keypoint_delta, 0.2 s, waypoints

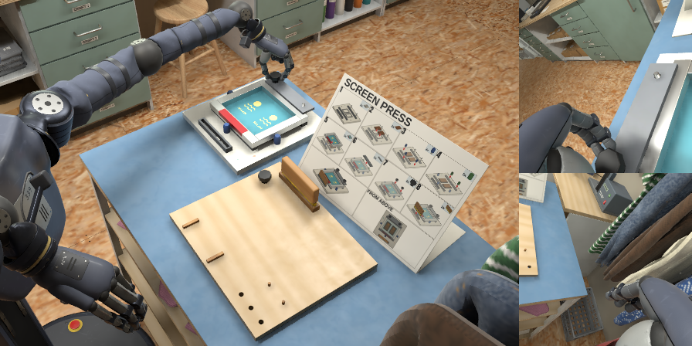R -236 734 425, 0 100 0, 99 0 -15, 96, tips 15 -12 123, 21 106 124, 4 106 125, -13 107 122, -28 104 102. L 51 988 1353, 0 100 0, -100 0 2, 29, tips 16 -25 124, 24 -68 125, 6 -69 125, -10 -42 56, -22 -42 51. Base. Camera 1933, 0 72 69, 100 0 0

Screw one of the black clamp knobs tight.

R501500500t500500500 L502500500495500495504500504t500502500i500498500m500498500r500501501l500501501 B500500500
